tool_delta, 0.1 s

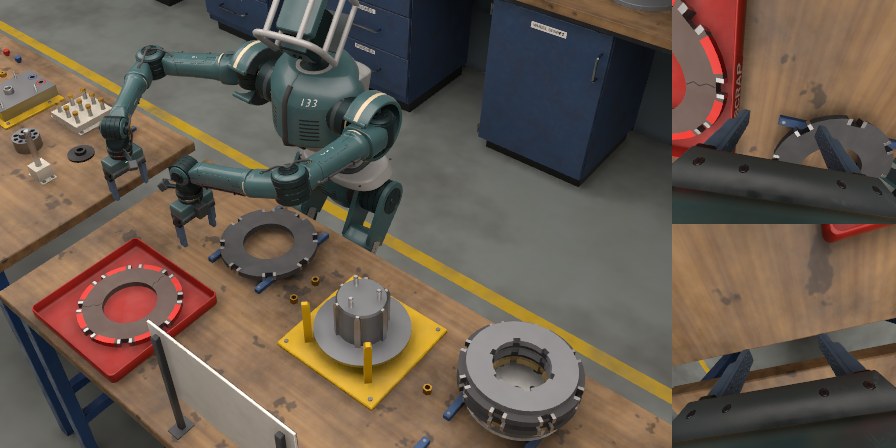R -634 1395 1694, 0 100 1, -66 0 -75, 91. L -413 1397 1501, 1 100 -1, 65 1 76, 91. Base. Camera 1490, -2 68 74, 100 3 0

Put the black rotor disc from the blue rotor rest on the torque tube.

R500500500500500500500 L500500500 B499502500
